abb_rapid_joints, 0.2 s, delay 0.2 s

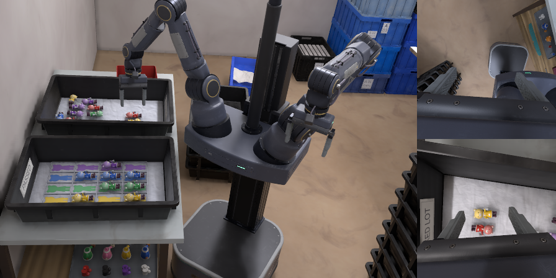R joints 15 11 -76 119 29 49 -157, 132 -491 135, 19 14 -97, 74 -67 5, 81. L joints -17 -13 -11 103 -22 91 6, 301 301 375, 0 0 -100, 0 -100 0, 110. Torso joints 518. Base. Camera 1458 531 1184, -73 -35 -59, -50 86 9
T_ROB_R: MoveAbsJ [14.6,10.8,-76.2,119.4,28.8,49.5,-157.0], vmax, fine, tool0;
T_ROB_R: g_MoveTo 81.3;
T_ROB_L: MoveAbsJ [-17.1,-12.6,-11.0,103.2,-22.3,91.4,6.2], vmax, fine, tool0;
T_ROB_L: g_MoveTo 110.0;
Set_torso [517.8];
Set_base [0.0,0.0,0.0];

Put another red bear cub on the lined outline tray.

T_ROB_R: MoveAbsJ [46.3,24.6,-60.8,111.7,44.7,56.7,-168.3], vmax, fine, tool0;
T_ROB_L: MoveAbsJ [-17.1,-12.6,-11.1,103.3,-22.3,91.3,6.3], vmax, fine, tool0;
Set_base [-0.2,-0.1,0.0];
